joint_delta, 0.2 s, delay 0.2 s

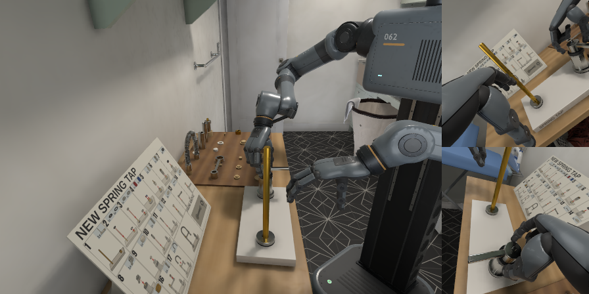R joints 4 65 -33 125 39 -48 43, 484 -205 131, -8 20 -98, 97 25 -3, 31, tips 17 14 124, 26 78 125, 6 44 75, -13 40 67. L joints 20 44 -42 119 34 -48 15, 541 46 185, 19 -18 -97, -68 69 -26, 96, tips 17 13 122, 29 -106 123, 6 -107 125, -18 -107 121. Torso joints 777. Base. Camera 983 374 570, -46 -78 -42, -85 53 -6

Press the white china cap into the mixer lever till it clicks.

R428561580508527530531493t500505500i500495500m500500500r500500500 L500500500501499499501500 B500500500
